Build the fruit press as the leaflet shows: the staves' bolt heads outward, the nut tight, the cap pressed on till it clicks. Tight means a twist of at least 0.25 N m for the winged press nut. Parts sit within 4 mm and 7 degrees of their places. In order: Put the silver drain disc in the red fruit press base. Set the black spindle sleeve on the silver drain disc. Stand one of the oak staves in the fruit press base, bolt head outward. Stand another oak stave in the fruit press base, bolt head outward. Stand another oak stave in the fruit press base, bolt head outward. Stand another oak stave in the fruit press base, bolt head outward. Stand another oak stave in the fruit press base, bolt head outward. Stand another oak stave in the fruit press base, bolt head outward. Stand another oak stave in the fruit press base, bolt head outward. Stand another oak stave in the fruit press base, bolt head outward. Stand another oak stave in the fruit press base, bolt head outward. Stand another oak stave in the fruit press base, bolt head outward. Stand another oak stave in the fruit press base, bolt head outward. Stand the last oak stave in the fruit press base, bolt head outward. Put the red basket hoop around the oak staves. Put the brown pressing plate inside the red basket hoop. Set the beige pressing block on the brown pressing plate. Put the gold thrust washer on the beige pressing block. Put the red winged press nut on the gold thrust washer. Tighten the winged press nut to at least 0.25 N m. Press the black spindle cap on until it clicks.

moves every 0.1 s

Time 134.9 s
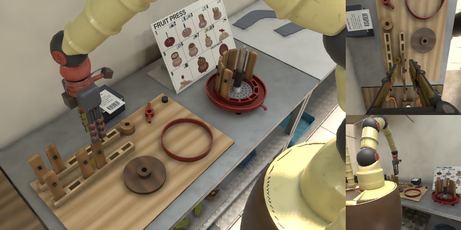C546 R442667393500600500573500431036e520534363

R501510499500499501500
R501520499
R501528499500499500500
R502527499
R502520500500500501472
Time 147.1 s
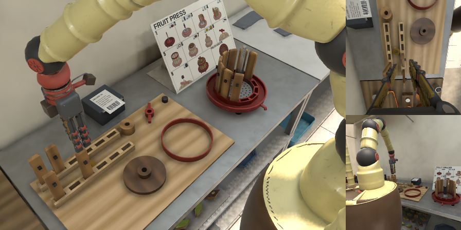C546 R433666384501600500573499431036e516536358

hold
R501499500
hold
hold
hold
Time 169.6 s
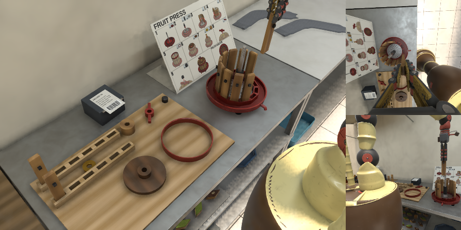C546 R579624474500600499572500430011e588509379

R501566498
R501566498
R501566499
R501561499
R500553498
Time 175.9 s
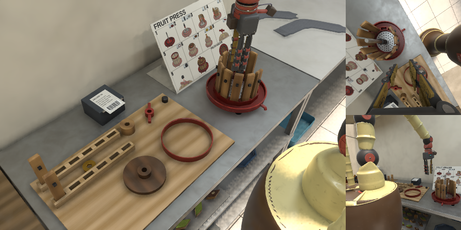C546 R548651453501600501519501402036e576514379

R441501459499537501500
R441500459499537501500
R440500459499537501500
R440501460500537501500
R441502460500537501500
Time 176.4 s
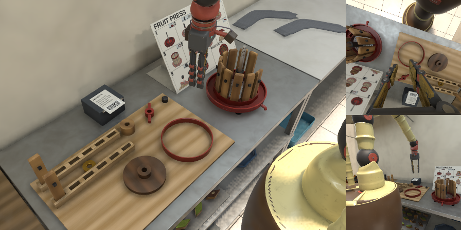C546 R517652433501600501453502412036e565513371

R441501460499537501500
R441501460499537501500
R441501460499536502500
R442502460499536502500
R442501461500537501500
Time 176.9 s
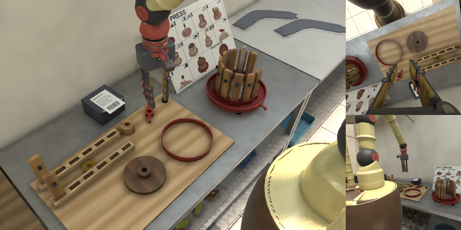C546 R486653412501600501409501459036e551515365

R442501461500537501500
R441502460499537502500
R441503460499537502500
R441504460500537501500
R442505460500537501500
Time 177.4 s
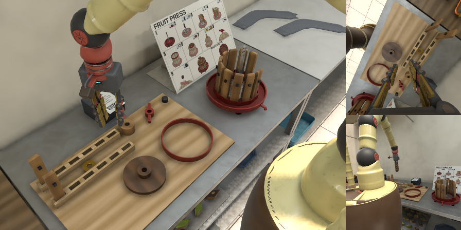C546 R454655391502600501403501525036e534522359

R442506460500536502500
R442507461499533502500
R443509461499527501500
R445512463500520501500
R451515466500512502500
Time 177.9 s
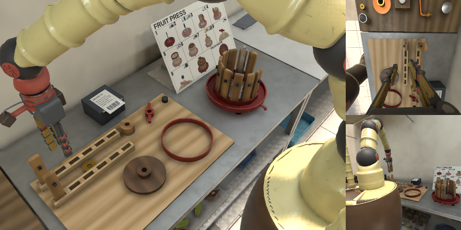C546 R424660371502600501426501567036e514536353

R462517473
R479517484
R492513493
R499507499500501501500
hold
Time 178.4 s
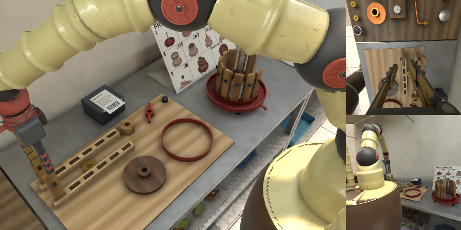C546 R415667366501600500428500569036e505545350

hold
R501499499
hold
hold
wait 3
R503498500
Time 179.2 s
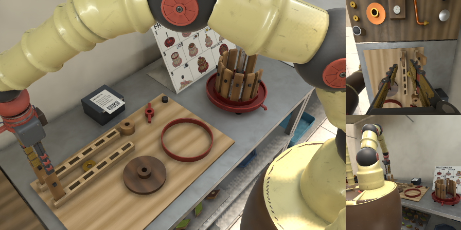C546 R415667365501600500428500569036e505545350

R504498501
hold
hold
hold
R501505499500499500500
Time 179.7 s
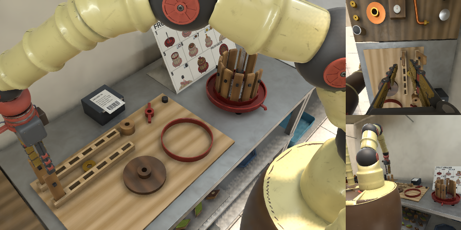C546 R416667366501600500428500569036e505545350

R500513499
R501524499
R500528499500499501500
R502525499
R502515500500500501472
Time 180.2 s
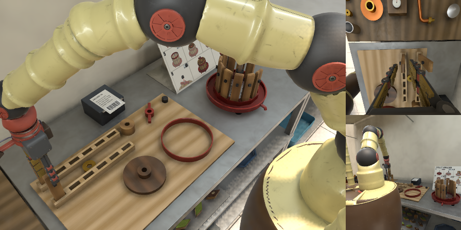C546 R415680365501600500426500568036e501551350

R502506500
hold
hold
hold
hold
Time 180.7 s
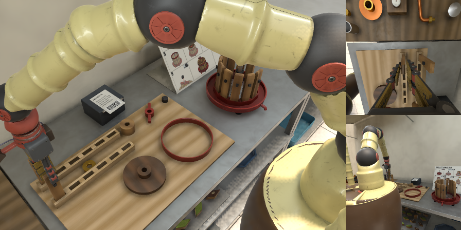C546 R415681365500600500427500568014e501552350

hold
hold
hold
R502498500500500500495
R502497500
R502491500
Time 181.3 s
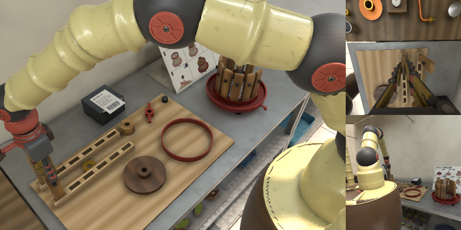C546 R415681366500600500427500568011e501552350

R502483500
R503469500
R506458503
R516449511500498500500
R528449520499497499500
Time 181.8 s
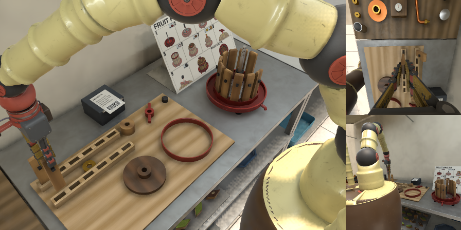C546 R420663369500600500425499567011e508542350

R538453528499495500500
R545460533500494499500
R550468536500492499500
R551472538500491499500
R552476538500490499500
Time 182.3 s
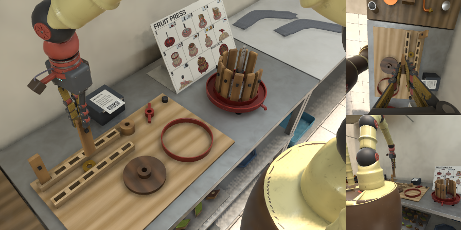C546 R441646385499600499418499558011e528524356

R552477539501490498500
R554480539501490498500
R554482540500490499500
R555484540500490499500
R555484540500490499500
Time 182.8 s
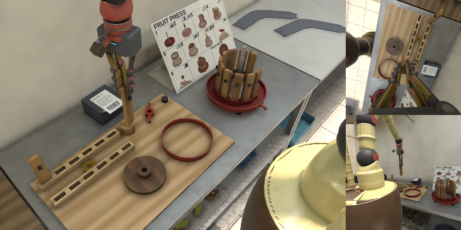C546 R471636408499600499409500541011e547514361

R555485540501490499500
R555486541501490499500
R555487541501490499500
R555488541500491499500
R555489541500491499500
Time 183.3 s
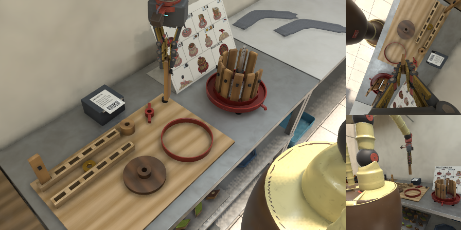C546 R499630429499600499403499524011e562509364

R556489541501490499500
R556488541501490499500
R556488540501490499500
R555488541501490499500
R555489541501490499500
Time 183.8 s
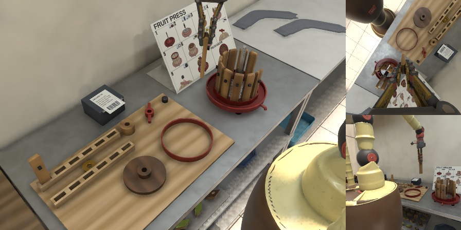C546 R524625448499600500400499508011e572508368

R556489541500490499500
R556489541500490499500
R555489541501490499500
R555489541501490499500
R555490540501490499500
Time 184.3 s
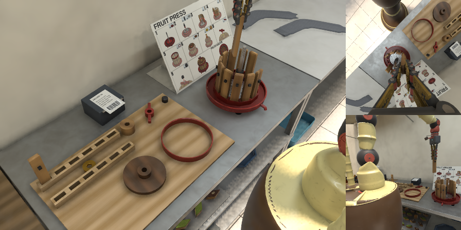C546 R555619472499600499401499489011e579509377

R555490540501490499500
R550493536501491499500
R544499532501493499500
R536515526501495499500
R529533520501495499500
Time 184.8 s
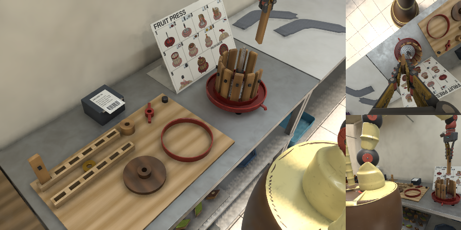C546 R576619488499600499403499477011e586514390

R521551514501496499500
R515560510501497499500
R510566506
R506565503
R503560500
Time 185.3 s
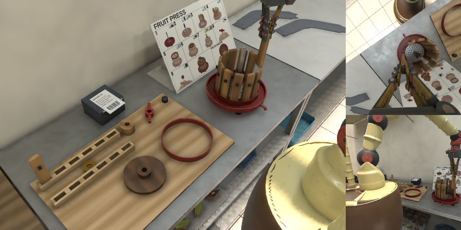C546 R584653494500600499404500472011e588527405

R502551498
R501537497
R500523498
R499510499
hold
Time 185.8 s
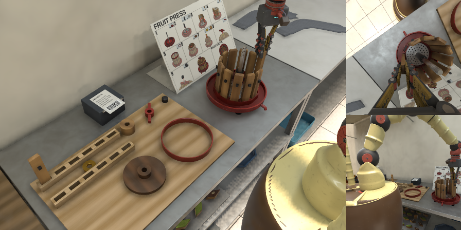C546 R585668494500600500404500472011e588534411

R500499498
hold
hold
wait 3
R498498498
R498498497
